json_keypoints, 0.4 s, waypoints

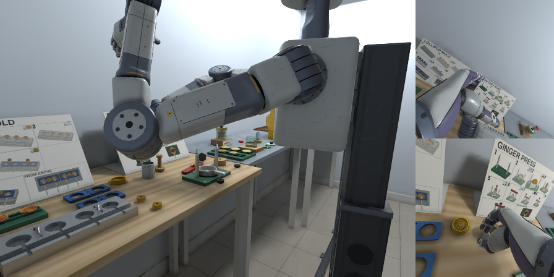R 651 53 104, 15 15 -98, 78 -63 2, 20, tips 15 30 125, 24 64 125, 6 64 126, -10 40 66, -21 39 60. L 552 138 509, 24 -91 -34, -95 -29 9, 96, tips 15 12 123, 21 -106 124, 4 -106 125, -13 -107 122, -28 -104 102. Base. Camera 2 779 368, 42 -89 -19, -90 -43 1
{"right": {"points": [633.7, 34.6, 221.7, 636.1, 65.6, 104.1, 666.8, 40.8, 104.8], "thumb": [15.3, 29.7, 124.5], "index": [23.5, 64.4, 125.2], "middle": [6.3, 64.0, 125.6], "ring": [-9.6, 40.3, 65.8], "little": [-21.3, 38.8, 60.0]}, "left": {"points": [523.0, 246.7, 550.1, 497.1, 120.8, 514.9, 607.5, 154.5, 504.0], "thumb": [15.0, 12.0, 123.1], "index": [21.1, -105.6, 124.2], "middle": [4.0, -106.2, 125.3], "ring": [-12.6, -106.9, 121.5], "little": [-28.1, -104.4, 102.2]}, "base": [0.0, 0.0, 0.000]}

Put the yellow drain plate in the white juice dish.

{"right": {"points": [698.7, 94.0, 176.2, 679.9, 101.1, 56.3, 717.6, 89.0, 56.2], "thumb": [15.4, 29.6, 124.9], "index": [23.5, 64.5, 125.9], "middle": [6.3, 64.2, 125.6], "ring": [-9.6, 40.3, 65.6], "little": [-21.1, 38.8, 60.1]}, "left": {"points": [523.4, 246.8, 549.9, 497.3, 120.9, 514.7, 607.8, 154.5, 503.8]}, "base": [0.0, -0.1, 0.000]}
